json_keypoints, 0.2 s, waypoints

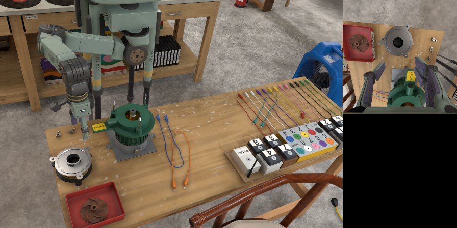R 603 -316 198, -1 1 -100, -100 -8 1, 72. Base. Camera 1357 -430 998, -62 38 -69, 41 90 13
{"arm": {"points": [604.5, -318.0, 317.9, 649.2, -312.6, 197.5, 557.5, -320.0, 198.3]}, "base": [0.0, 0.0, 0.000]}

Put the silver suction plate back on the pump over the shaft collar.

{"arm": {"points": [611.5, -349.0, 262.9, 656.3, -337.7, 143.0, 567.0, -360.1, 142.8]}, "base": [0.1, 0.0, 0.000]}
